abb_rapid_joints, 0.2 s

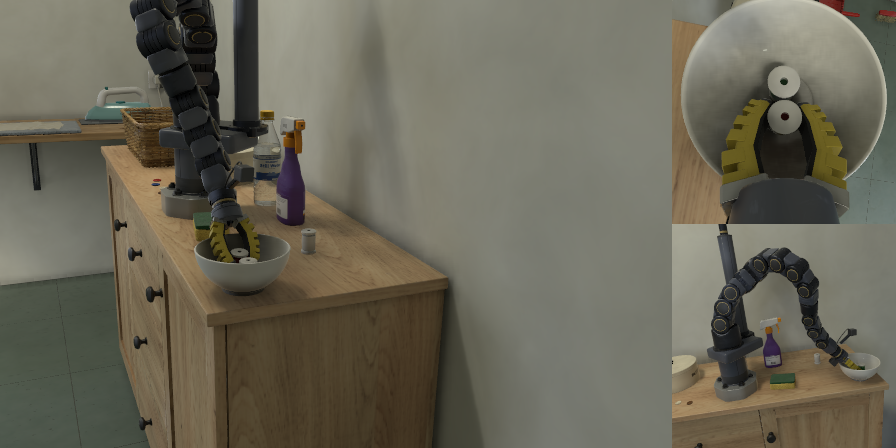R joints -39 19 20 32 -15 -14 143, 351 289 47, 44 51 -74, 76 -64 1, 23. Camera 1244 775 412, -90 -32 -29, -35 94 3
MoveAbsJ [-39.2,18.5,19.7,32.5,-15.0,-14.2,143.3], vmax, fine, tool0;
g_MoveTo 23.0;

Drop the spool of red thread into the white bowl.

MoveAbsJ [-39.3,18.5,19.7,32.5,-15.0,-14.2,143.3], vmax, fine, tool0;
g_MoveTo 49.8;
